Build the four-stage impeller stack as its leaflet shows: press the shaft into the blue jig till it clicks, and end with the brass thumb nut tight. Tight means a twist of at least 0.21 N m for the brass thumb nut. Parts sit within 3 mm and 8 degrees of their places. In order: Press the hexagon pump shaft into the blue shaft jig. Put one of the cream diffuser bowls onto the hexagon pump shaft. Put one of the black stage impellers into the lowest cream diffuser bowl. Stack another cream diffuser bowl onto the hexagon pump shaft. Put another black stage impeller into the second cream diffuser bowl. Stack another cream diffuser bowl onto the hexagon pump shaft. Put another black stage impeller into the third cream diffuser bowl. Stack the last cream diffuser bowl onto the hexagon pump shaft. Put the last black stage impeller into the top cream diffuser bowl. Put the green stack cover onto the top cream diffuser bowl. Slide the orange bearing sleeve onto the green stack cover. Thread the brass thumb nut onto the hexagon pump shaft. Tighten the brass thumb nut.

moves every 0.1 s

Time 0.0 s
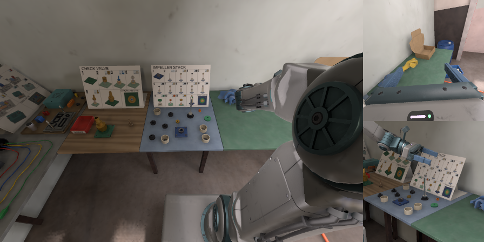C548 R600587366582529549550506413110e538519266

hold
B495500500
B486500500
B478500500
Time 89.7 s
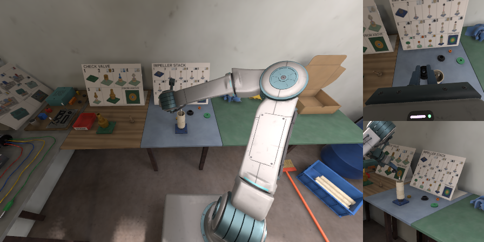C548 R488625399500567574600500501015e565552330

R500499500
hold
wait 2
R508500501
R517501501500501500500
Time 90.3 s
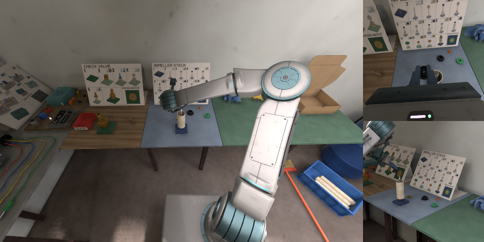C548 R489625399500567574600500501015e566552329

R524502500
R526504500
R520506500e515503494
R512507500e509505500
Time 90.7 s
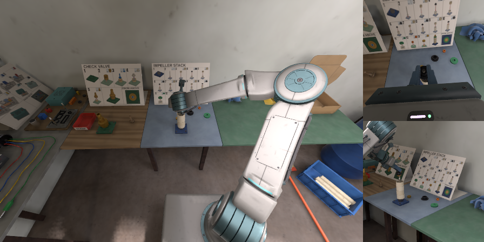C548 R499627399500567574600500500015e573552326

R504506501
R501505500
R500505500
R500505500
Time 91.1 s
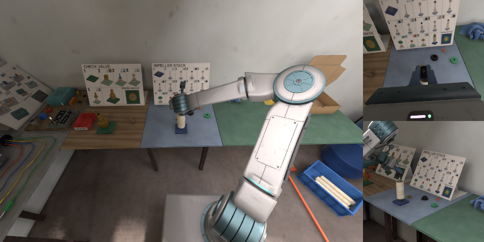C548 R499630399500567574600500500015e574553327

R500507500
R500509500
R500511500
R500511500
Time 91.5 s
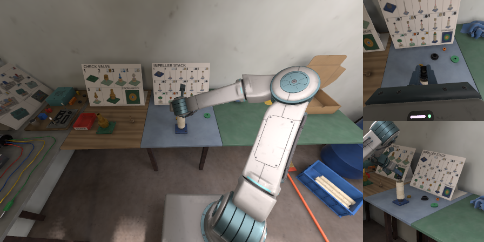C548 R499634399500567574600500500015e573555328

R500512499
R500514500
R500517500
R500519500
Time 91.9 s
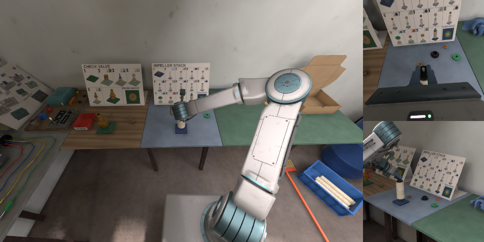C548 R500640399500567574600500500015e573558332

R500516500
R500511500
R500505500
hold
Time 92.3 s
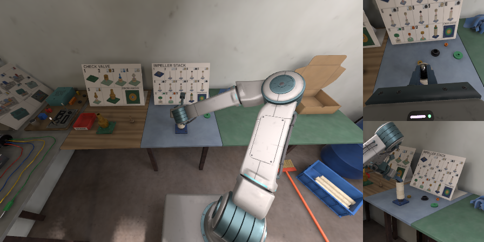C548 R500644399500567574600500500015e573561334

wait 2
R501500500500500500515
hold
R500499500501500500495
R500494496e502498497
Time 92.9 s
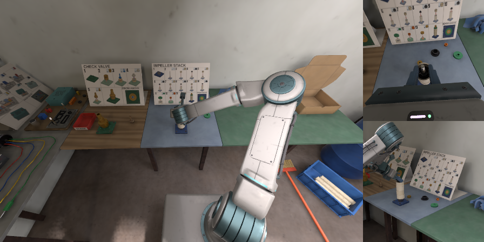C548 R500644399500567574600500500017e573561334

R500489490e502493493
R501484483e502486487
R501482477e502482484
R503485479e504485484
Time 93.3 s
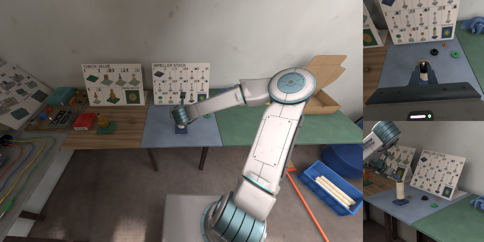C548 R500638392500566575600500500017e574556329

R508490485e507489485
R521499493499500500500e516495484
R533505499e526501483
R542512507500499500500e533508483
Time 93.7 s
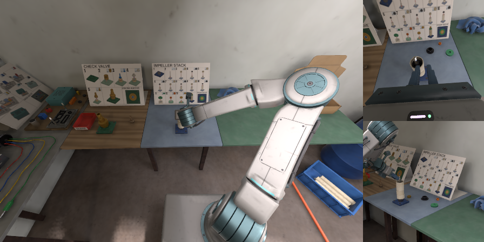C548 R508637389500567574600500500017e581553322

R544518515500498500540e534514486
R542523522499497500540e532520492
R538525528499497500540e527524498
R534527533500498500512
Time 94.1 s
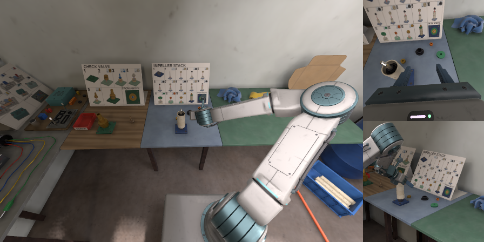C548 R525646397498568574600500504066e594561319

R530528535500498500500
R528529535500497500500
R528528535500497500500
R527527532500498500500
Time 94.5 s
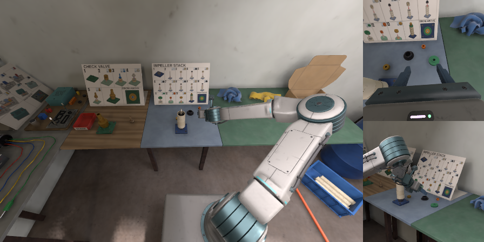C548 R537657410495568573600500507068e600572322

R524524528500498500500
R519520521
R514516515
R507511510
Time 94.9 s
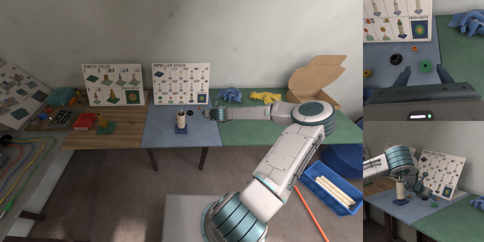C548 R547667421493568573600500509068e602580324

R503508505
R501503502
hold
hold
hold
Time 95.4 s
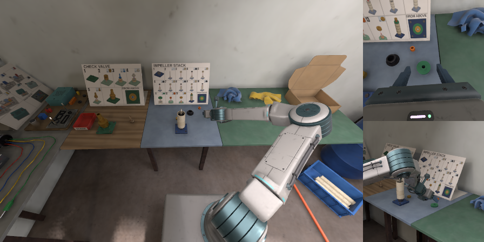C548 R547669423493568573600500509068e602582325

hold
R499505504
R498512508
R498519511499499500500e498518510
R498521513
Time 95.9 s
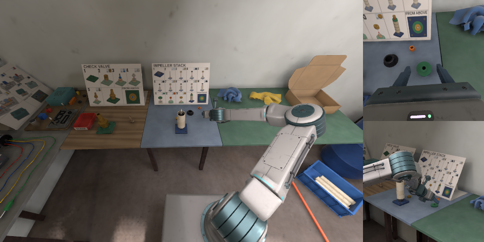C548 R547673426493568573600500510068e601586328

R499518510
R499512507
R500505503
hold
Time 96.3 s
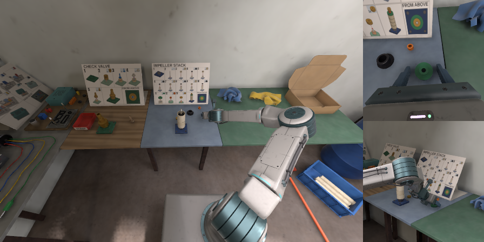C548 R546679429493568573600500510068e600592331

R500500500
hold
R500500500500500500460
R500500500500500500460
R500500500500500500460
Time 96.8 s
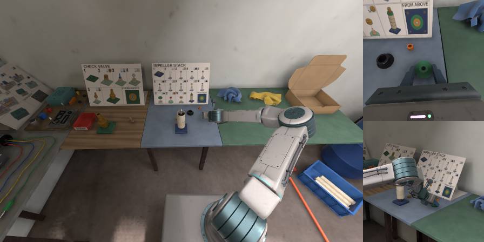C548 R546679429493568573600500510043e600592331

R500500500500500500490
R500499500500500500490
R500499500500500500490
hold
R500499500
R500496500
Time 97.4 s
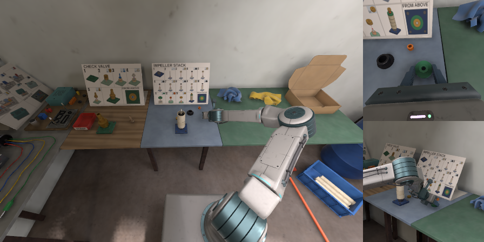C548 R546678429493568573600500510043e600592331

R499490499
R497483496
R490474490
R483467484500499500500
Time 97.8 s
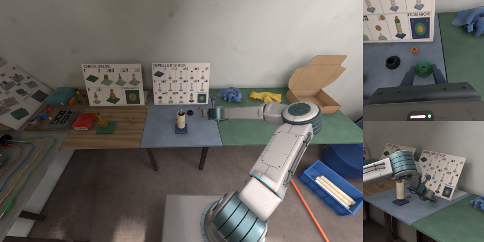C548 R543670426493568573599500510043e599585329

R478463479500498500500
R475462476500498500500
R474461475500497500500e490465486
R474460476500497500500e488464485
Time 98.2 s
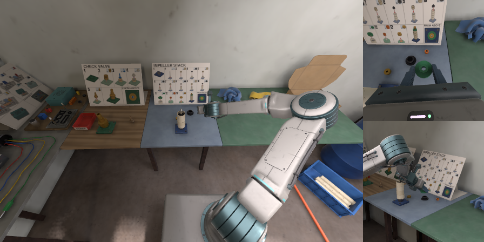C548 R533653416490568573599500514043e596571324

R476459477500497500500e486462482
R476459478499497500500e484462481
R477463479499497500500
R480467481
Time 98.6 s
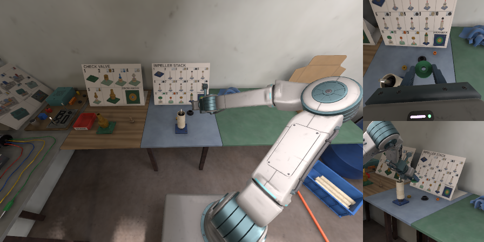C548 R523637407487568572598500517043e590555316

R484474485500499500500
R488481489500499500500
R492488493
R495493496
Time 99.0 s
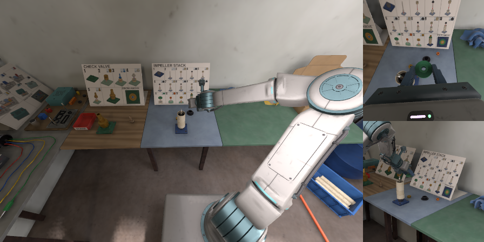C548 R519630403487568572598500518043e585547311

R498497498
hold
hold
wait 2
R493500499
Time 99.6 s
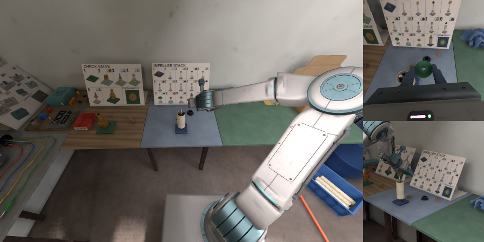C548 R518629402487568572598500518043e584546310

R485500496
R473500493
R466501491e485502516
R466502491
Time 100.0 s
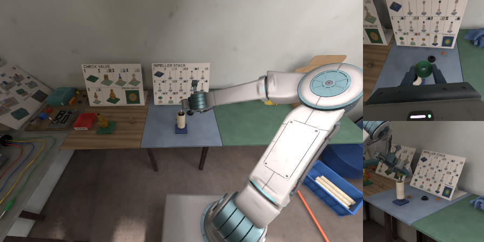C548 R508630400487568572598500518043e580546315

R472504493
R482504495
R490505497
R496505499
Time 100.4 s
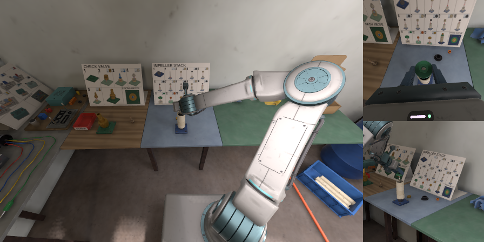C548 R500631398487568572598500518043e575547320

R499505500
R500505500
R500505500
R500508500
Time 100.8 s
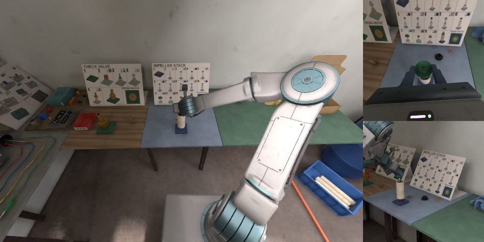C548 R499633398487568572598500518043e575549321

R500511500
R500516500
R500519500
R500516500
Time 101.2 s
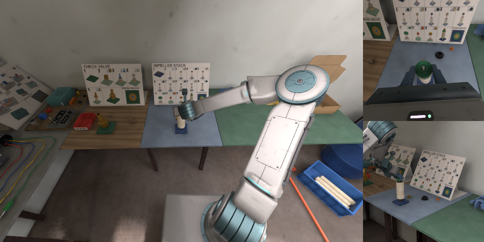C548 R499640398487568572598500518043e575553326

R500510500
R500505500
hold
hold
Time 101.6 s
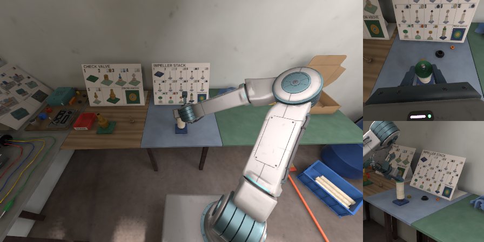C548 R499642398487568572598500518043e575555327

hold
R500500500500500500515
hold
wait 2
R500499500
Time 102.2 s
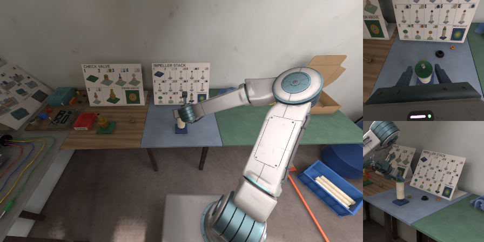C548 R499642398487568572598499518058e575555327

R501495496
R502489491e504492489
R503484483
R505482479
